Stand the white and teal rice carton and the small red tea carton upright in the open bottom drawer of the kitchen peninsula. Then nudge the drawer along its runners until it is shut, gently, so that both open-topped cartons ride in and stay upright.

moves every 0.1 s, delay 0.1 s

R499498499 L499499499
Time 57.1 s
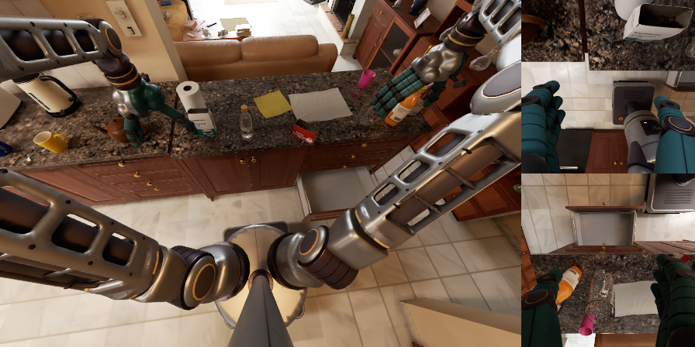C563 R666638405500600500401500488202t500381732i537616735m500616735r463616735e616549305 L406646372500600500599500511202t500620732i537383734m500383734r463383734e417526266

R494496499500502500500t500506500i500494500m500494500r500494500 L496499495
R487494499500504500500t500511500i500489500m500489500r500489500 L492499489
R476490499500508499500t500511500i500489500m500489500r500489500 L484499480
R465488499500512500500t500509499i500489499m500489499r500489499 L477498471
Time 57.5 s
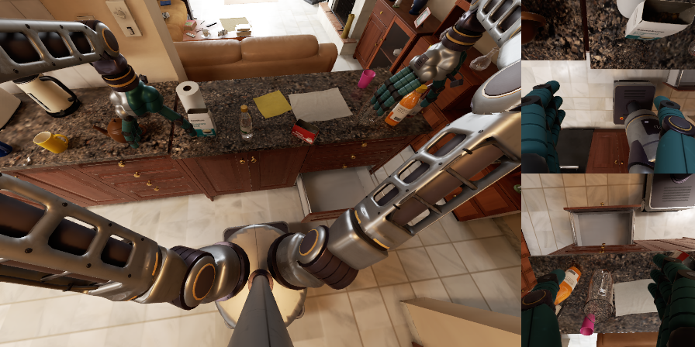C563 R662637405500600500400500493189t500389732i537607735m500607735r463607735e614548304 L403646369500600500599500511202t500620732i537383734m500383734r463383734e416526264

R456485500500515500500t500507499i500489499m500489499r500489499 L472498464
R452483501499517500500t500506500i500489500m500489500r500489500 L469498460
R449483502499518500500t500507500i500495500m500495500r500495500 L470498461
R449484502499518501500t500508500i500497500m500497500r500497500 L474499466
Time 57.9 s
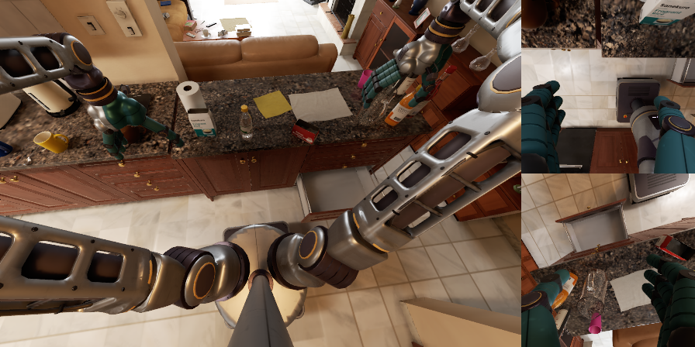C563 R644631406501600500402501518167t500398732i537594735m500594735r463594735e608542301 L391646354500600502599500511202t500620732i537383734m500383734r463383734e413525251

R449484501499518501500t500499500i500498500m500498500r500498500 L480499475
R450484501499518502500t500505502i500493501m500493501r500493501 L487499483
R450483502499517502500t500502499i500499500m500499500r500499500 L493498491
R450484502499517502500t500506500i500498500m500498500r500498500
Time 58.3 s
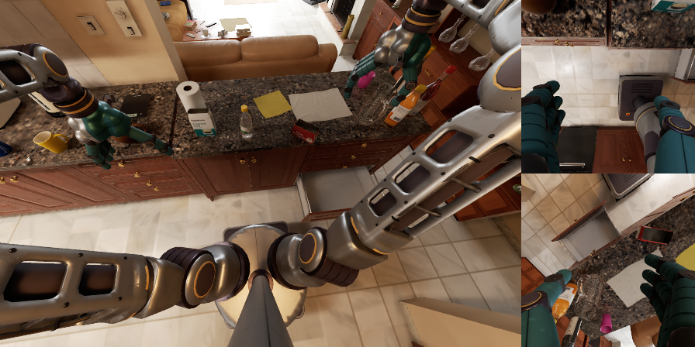C563 R622625407501600500411501546158t500403733i537589735m500589735r463589735e602537298 L384646345501600502599499511202t500620732i537383734m500383734r463383734e411526241

R449484502499518502500t500512500i500496500m500496500r500496500
R449484501499518502500t500501500i500502500m500502500r500502500
R449484501499517502500t500498499
R450484501499517502500
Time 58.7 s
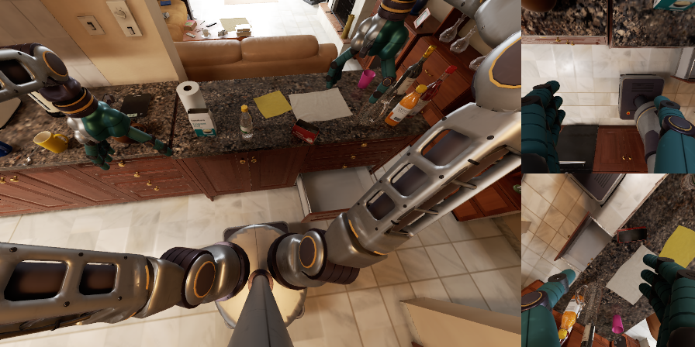C563 R600619408501600499428501569151t500409733i537589735m500589735r463589735e596534297 L384646345500600500599500511202t500620732i537383734m500383734r463383734e411526241

R450484501499517502500 L500499498
R450484501499518502500
R450485501500518502500
R450485501500517502500 L500498499
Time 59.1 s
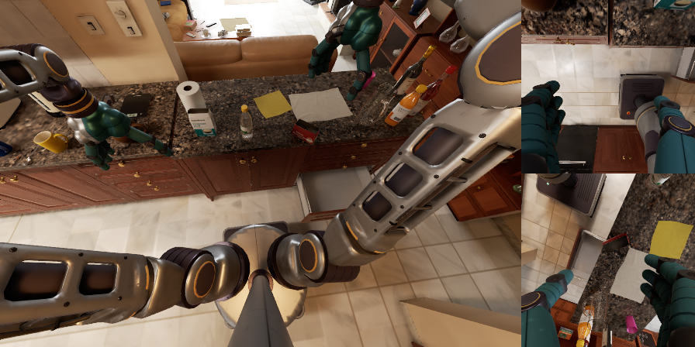C563 R578612409499600499450501587156t500406732i537591735m500591735r463591735e590533299 L384646344500600500599500511202t500620732i537383734m500383734r463383734e411526241

R450484501500517502500
R450484502500518502500
R450484502500518502500
R450485501500517502500
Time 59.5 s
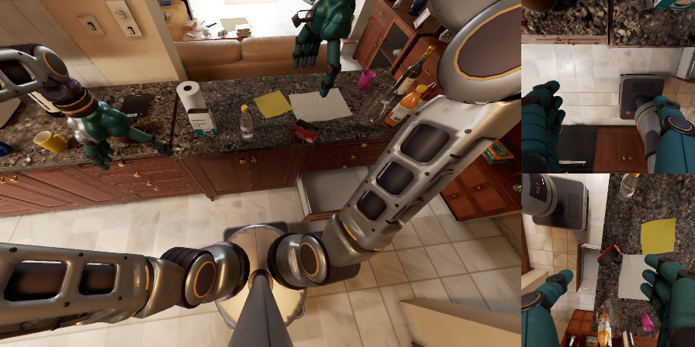C563 R556606411498600499477500597157t500406732i537591735m500591735r463591735e584532303 L384646344500600500599500511202t500620732i537383734m500383734r463383734e411526241

R450485501500517502500
R451486501500517502500
R451487501500517501500
R450490501500518501500
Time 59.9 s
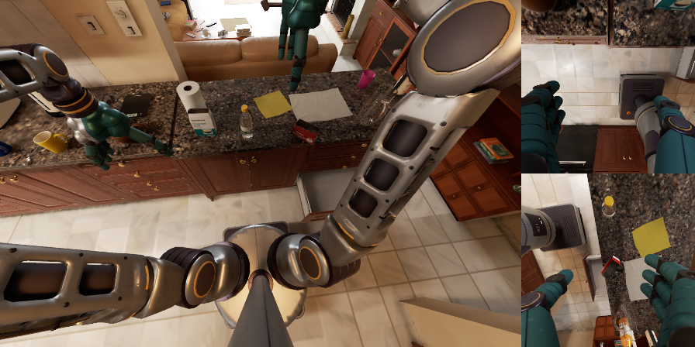C563 R534600412497600500505500600157t500406732i537591735m500591735r463591735e575533308 L384646344500600500599500511202t500620732i537383734m500383734r463383734e411526241

R450493501500518502500
R451497501501517502500
R452501501501517502500
R451505501501517502500
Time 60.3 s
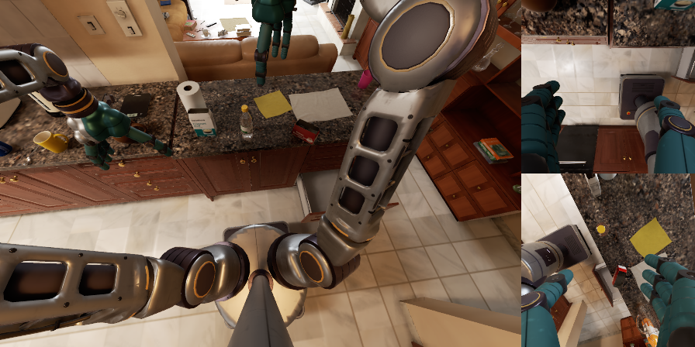C563 R511598412497600501533500594157t500406732i537591735m500591735r463591735e563534313 L384646344500600500599500511202t500620732i537383734m500383734r463383734e411526241

R451509501501518502500e477507513
R452513502501518501500
R452517501501517501500
R452521501502517502500
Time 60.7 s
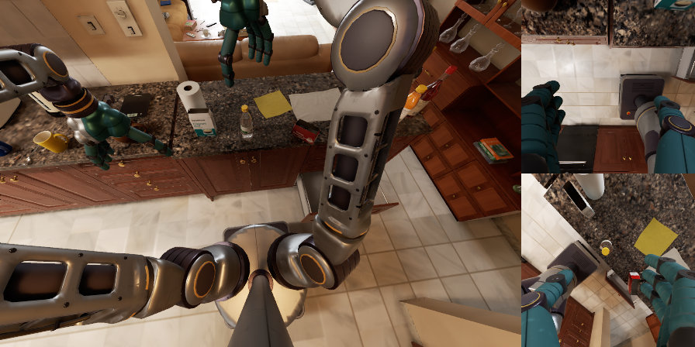C563 R489603414497600502559500581157t500406732i537591735m500591735r463591735e551537318 L384646344500600501599500511202t500620732i537383734m500383734r463383734e411526241

R453525501502517502500
R455528501502516502500
R456531501502516502500
R457533501502516502500
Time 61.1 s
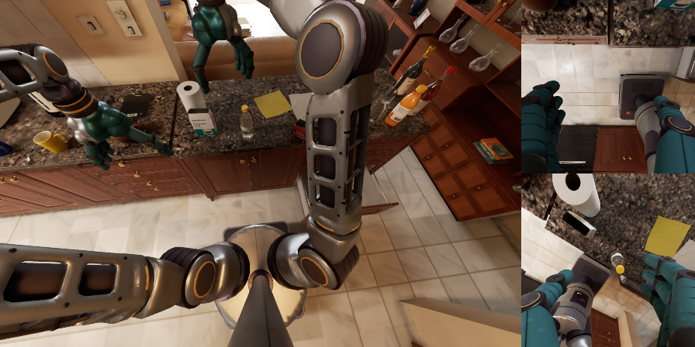C563 R468615415498600504578500562157t500406732i537591735m500591735r463591735e538541322 L384646344500600500599500511202t500620732i537383734m500383734r463383734e412526241

R458534501502515502500
R459534501502515501500
R458534500501515501500
R458534501502515502500
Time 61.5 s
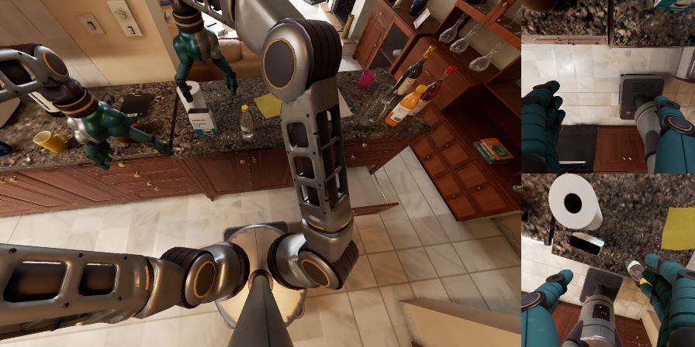C563 R449630415499600504592499540157t500406732i537591735m500591735r463591735e525547325 L384646344500600501599500511202t500620732i537383734m500383734r463383734e412526241

R460532501502514502500
R464529501502513501500 L502498499
R472523501502511501500
R480516500502507502500
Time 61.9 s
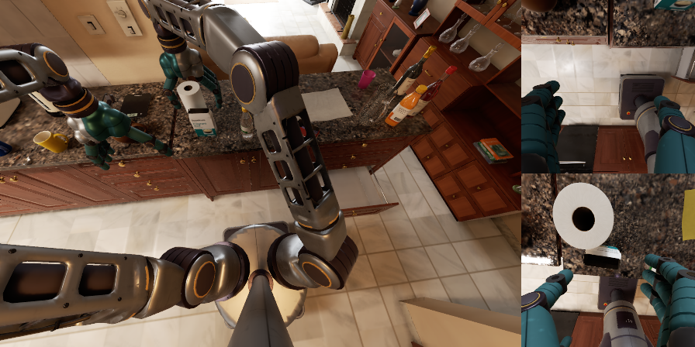C563 R432644416500600505598499519157t500406732i537591735m500591735r463591735e509556329 L384646344500600501599500511202t500620732i537383734m500383734r463383734e412526241

R491507500502503502500
R499501500
hold
hold
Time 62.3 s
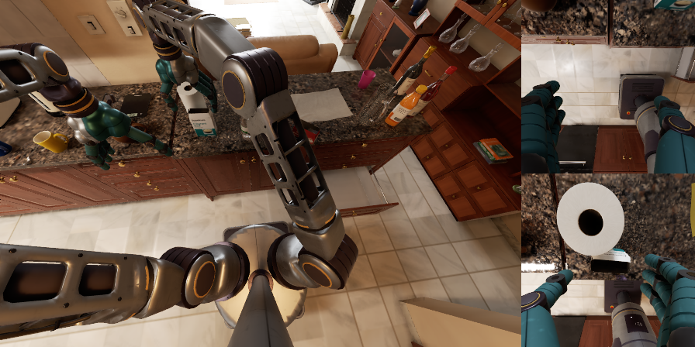C563 R428648416500600507599499514157t500406732i537591735m500591735r463591735e505560329 L385646344500600500599500511202t500620732i537383734m500383734r463383734e412526241

hold
hold
hold
R503497499 L502496499
R504496498
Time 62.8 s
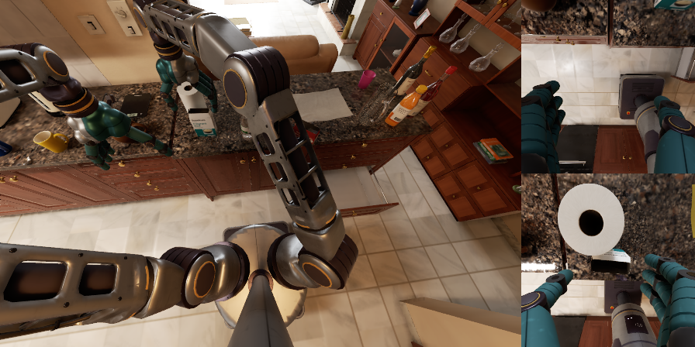C563 R428648416499600507599500514157t500406732i537591735m500591735r463591735e505559329 L384646344500600500599500511202t500620732i537383734m500383734r463383734e412526241

hold
hold
hold
R501506500500502500500t500506500i500497500m500497500r500497500
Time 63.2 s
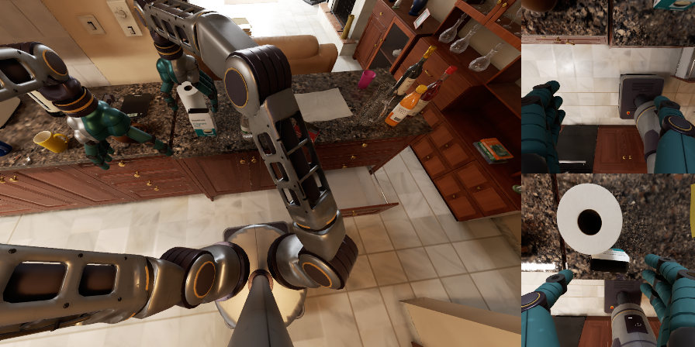C563 R428647416499600507599500514157t500406732i537591735m500591735r463591735e506558328 L385646344500600500599500511202t500620732i537383734m500383734r463383734e412526241

R502515501500504500500t500512500i500491500m500491500r500491500 L502498498
R503528502500505500500t500513500i500489500m500489500r500489500
R504535502500506500500i500489500m500489500r500489500e499510509
R504537502500505500500t500505500i500489500m500489500r500489500
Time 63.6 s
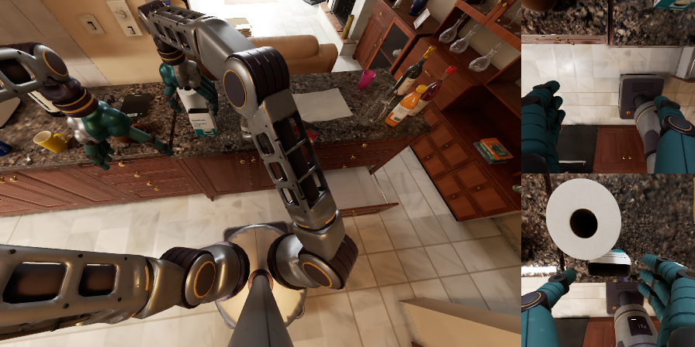C563 R429654417500600506600500509139t500415732i537583735m500583735r463583735e505560329 L385646344500600500599500511202t500620732i537383734m500383734r463383734e412526241

R503532501t500504500i500488500m500488500r500488500
R501525499501501501500t500505500i500488500m500488500r500488500
R501517498t500508500i500495500m500495500r500495500
R501507498t500509500i500495500m500500499r500495500
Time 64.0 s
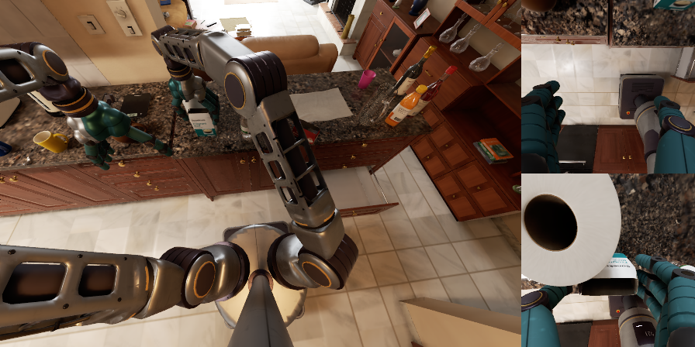C563 R429669418500600506600500504120t500421732i537569735m500569735r463569735e505563332 L385646344500600500599500511202t500620732i537383734m500383734r463383734e412526240

Rt500509500i500496500m500501500r500496500
R501498499t500499500i500499500m500499500r500499500
Rt500503500i500498500m500495500r500498500
Rt500512499i500494499m500490499r500494499
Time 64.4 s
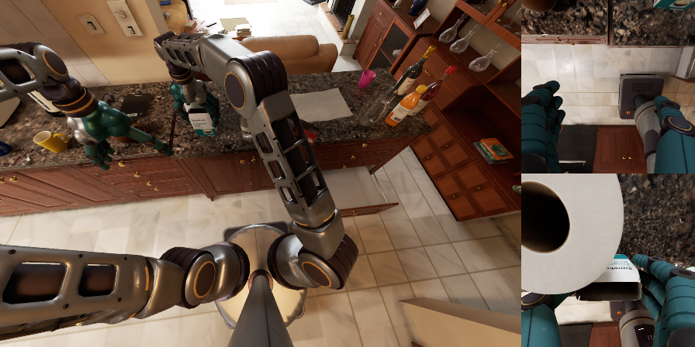C563 R429672418500600507600500504114t500428732i537565735m500570734r463565735e505563332 L385646344500600500599500511202t500620732i537383734m500383734r463383734e412526241

Rt500522498i500490499m500487499r500490499
Rt500520498
Rt500520498i500491499m500481499r500491499
Rt500514499i500495500m500482500r500495500
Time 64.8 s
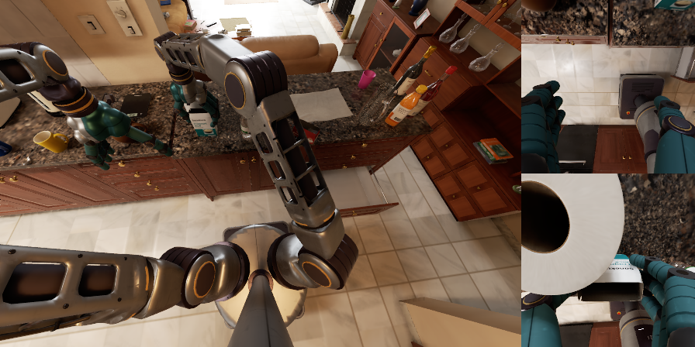C563 R429672418500600507600500504108t500434731i537557734m500571734r463556734e505563332 L385646344500600500599500511202t500620732i537383734m500383734r463383734e412526240

Rt500509500i500499501m500485500r500499501
Rt500506500i500503501m500486500r500503501
Rt500504500i500504501m500488500r500504501
Rt500503500i500505500r500504500
Rt500503500m500489500
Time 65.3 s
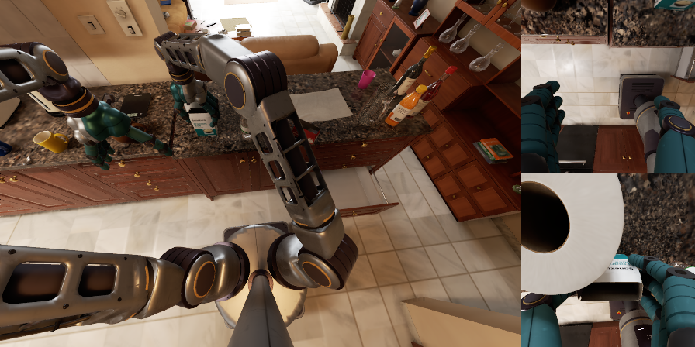C563 R429672418500600507600500504109t500432732i537556735m500570735r463555734e505563332 L385646344500600500599500511202t500620732i537383734m500383734r463383734e412526240

Rt500502500m500490500r500503500
Rt500502500
Rt500503500i500501500r500501500
Rt500505500i500499500m500489500r500499500
Rt500507500m500488500
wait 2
Rt500506500m500489500
Rt500505500
hold
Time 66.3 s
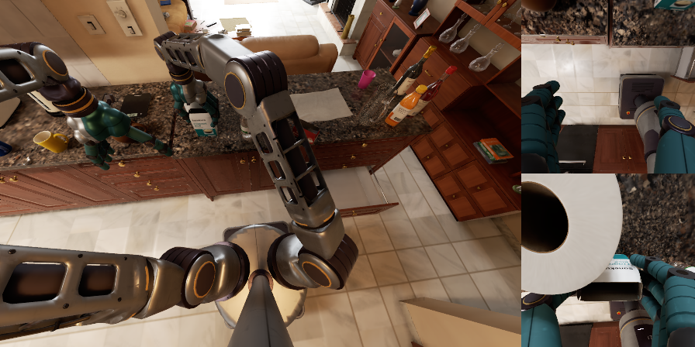C563 R429672418500600507600500504110t500431732i537558735m500569735r463557735e505563332 L385646344500600500599500511202t500620732i537383734m500383734r463383734e412526241

hold
Rt500504500
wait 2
Rt500510499i500497500m500485499r500497500
Rt500518498i500493499m500481498r500493499
Rt500525497i500490499m500477498r500490499
Ri500492499r500493499
Rt500524496m500474497r500495499
hold
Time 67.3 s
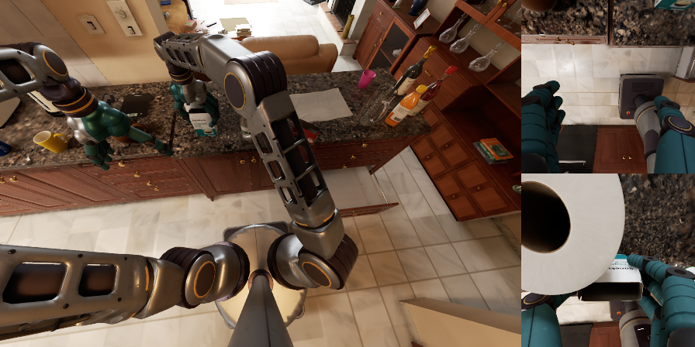C563 R429672418500600507600500504107t500434732i537552734m500570735r463549734e505563332 L385646344500600500599500511202t500620732i537383734m500383734r463383734e412526241

Rt500523497i500497500
hold
Rt500520497i500498500m500475498
R502494499t500519498m500476498r500501500
R502486498i500499500m500475498
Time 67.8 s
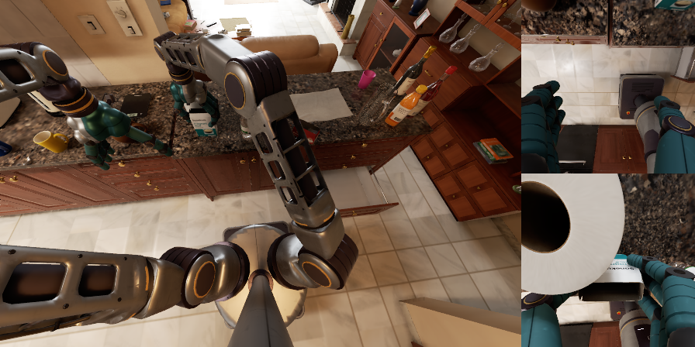C563 R429672418500600507600500504107t500435732i537552734m500571735r463547733e505563332 L385646344500600500599500511202t500620732i537383734m500383734r463383734e412526240

R505475493t500518498m500473498
R510467482500501500500
R518469469500503500500
R525481457500504500500
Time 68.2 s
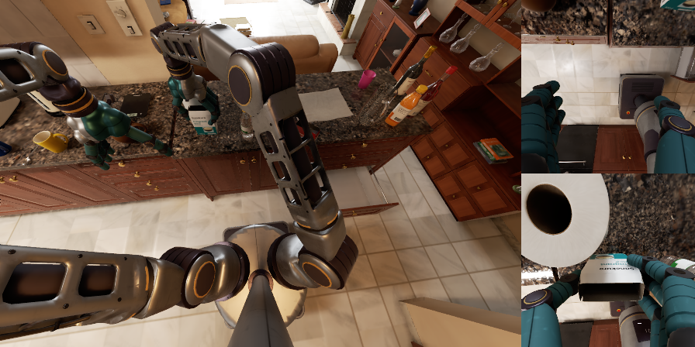C563 R432663413499600507600500503107t500435732i537552734m500571735r463547733e508557328 L385646344500600500599500511202t500620732i537383734m500383734r463383734e412526240

R530492451500504499500
R531496449499504499500
R530495449498504499500e527474475 L501498500
R530495449498504498500e526478476
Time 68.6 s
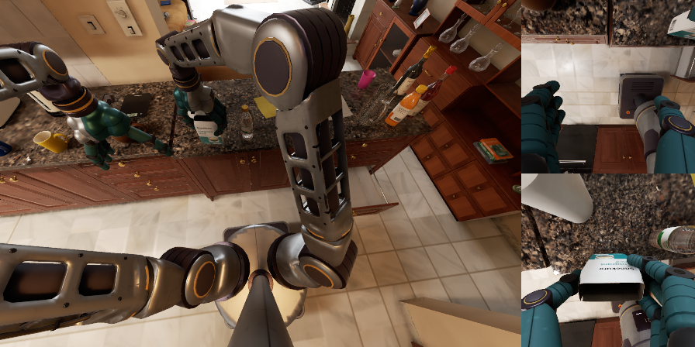C563 R444661392499600509600502497107t500435732i537552734m500571735r463547733e521540314 L385646344500600500599500511202t500620732i537383734m500383734r463383734e412526241

R531496450498504498500
R532498451498505498500
R536500454498505498500
R540504459498506498500
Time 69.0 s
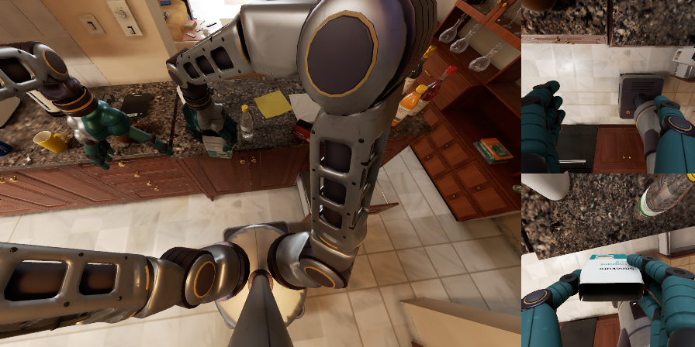C563 R457661371499600509599502490107t500435732i537552734m500571735r463547733e535529300 L385645344500600500599500511202t500620732i537383734m500383734r463383734e412526242

R544509466497507498500
R548514474497508498500
R550519484498509498500
R551522492498509498500
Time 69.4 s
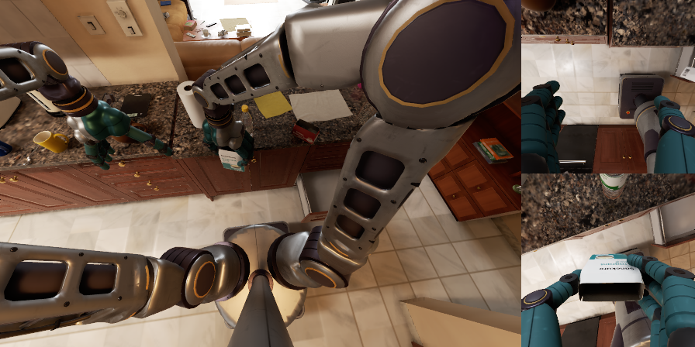C563 R476668357500600508598502479107t500435732i537552734m500571735r463547733e549523290 L385645345500600500599500511202t500620732i537383734m500383734r463383734e412526242

R551524498498509498500
R551525503499510499500
R550526506499510499500
R550526506499509498500
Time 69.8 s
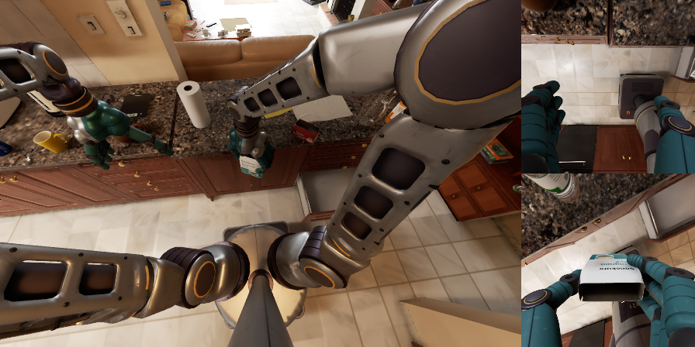C563 R498680357501600507594502465107t500435732i537552734m500571735r463547733e557523289 L384646345500600500599500511202t500620732i537383734m500383734r463383734e412526242

R550526506500509498500
R550526506501510499500
R550526505500510499500
R550526505500509498500
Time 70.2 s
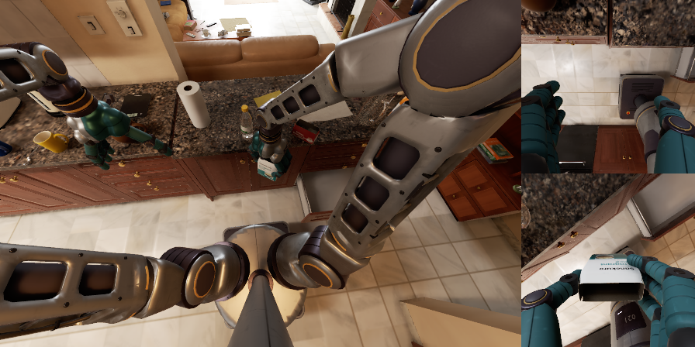C563 R519693360502600506587501451107t500435732i537552734m500571735r463547733e561524293 L384645345500600500599500511202t500620732i537383734m500383734r463383734e411526241

R550527507501509498500
R550527507501510499500e488507517
R550526506501510499500e486508520
R550525507501509498500e494510523
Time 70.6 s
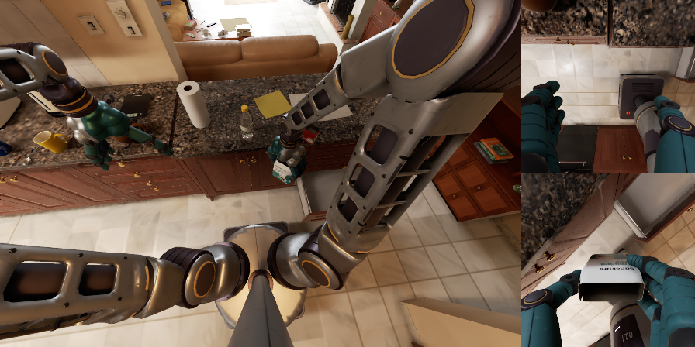C563 R541707363502600505580501439107t500435732i537552734m500571735r463547733e561527300 L384645344500600500599500511202t500620732i537383734m500383734r463383734e411526241

R550526506501509498500e500514527
R550527507501510498500e505516528
R550526507501510498500
R550526507501509499500
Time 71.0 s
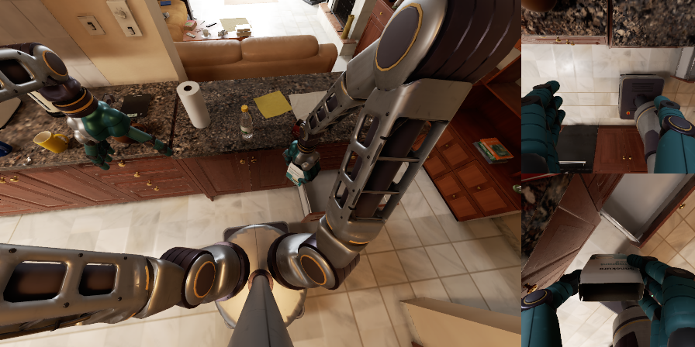C563 R562720366504600504570500429107t500435732i537552734m500571735r463547733e564533311 L384646344500600501599500511202t500620732i537383734m500383734r463383734e411526241

R550526506501509499500
R550527506501510499500
R549527507501510499500
R549527507501509499500
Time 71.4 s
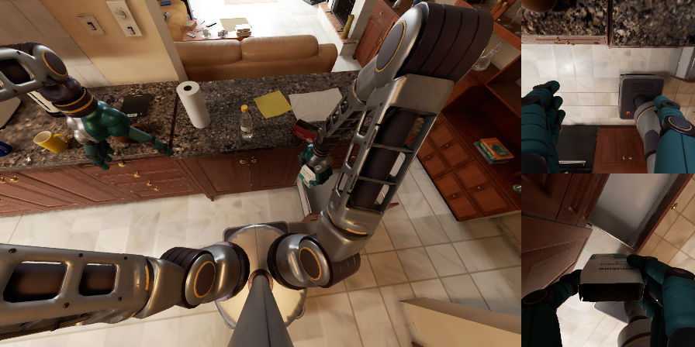C563 R584733369504600503559500419107t500435732i537552734m500571735r463547733e573542323 L384646344500600501599500511202t500620732i537383734m500383734r463383734e411526241

R549526507501509499500
R549526507501509499500e529528520
R549526507502509499500e531529517
R549527507502510499500e531530515
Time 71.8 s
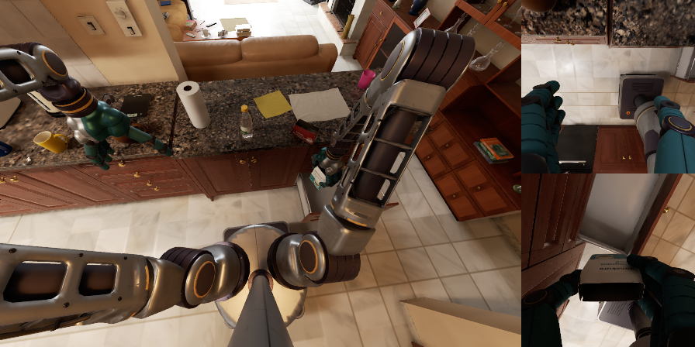C563 R605746372505600502547499412107t500435732i537552734m500571735r463547733e585554332 L384646344500600500599500511202t500620732i537383734m500383734r463383734e411526241

R547528506502510499500e532532513
R545530506502509499500
R541532505502507499500
R533534505502506499500
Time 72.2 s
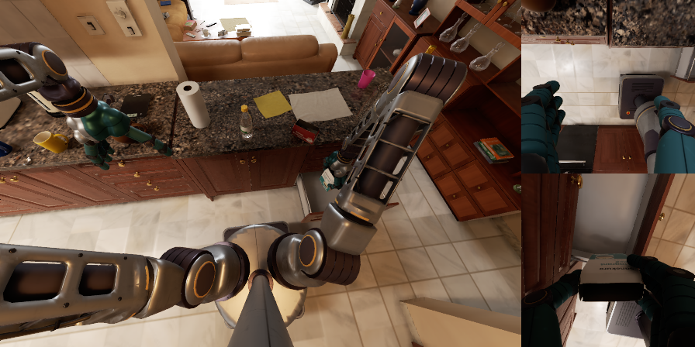C563 R625761375506600501534499406107t500435732i537552734m500571735r463547733e600568338 L384645344500600500599500511202t500620732i537383734m500383734r463383734e411526241

R521530503502504499500
R510522501
R502512501
hold
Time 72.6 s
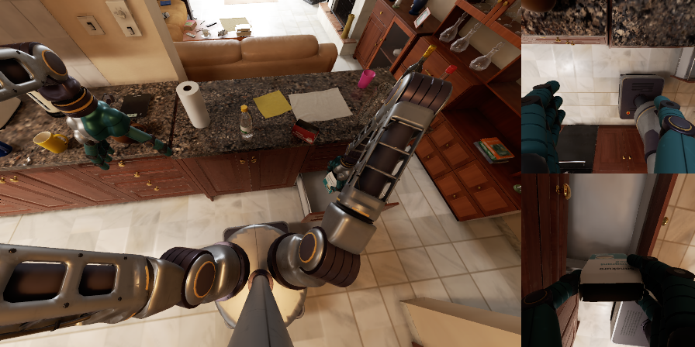C563 R633774376506600501529499404107t500435732i537552734m500571735r463547733e608582343 L384645344500600500599500511202t500620732i537383734m500383734r463383734e410526241

hold
hold
R499497499
hold
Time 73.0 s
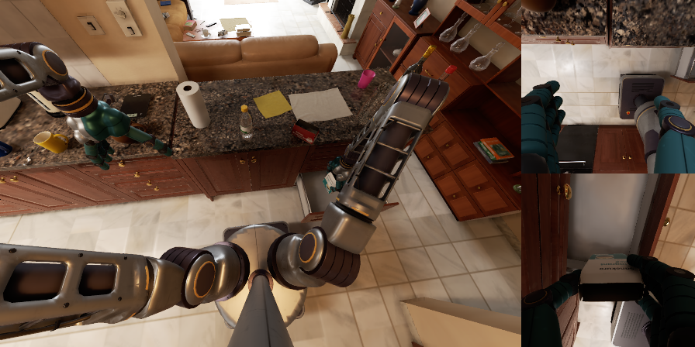C563 R633775377507600502530500404107t500435732i537552734m500571735r463547733e608583344 L384645344500600500599500511202t500620732i537383734m500383734r463383734e411526241

hold
R498496500
R497496500
hold
R499497499
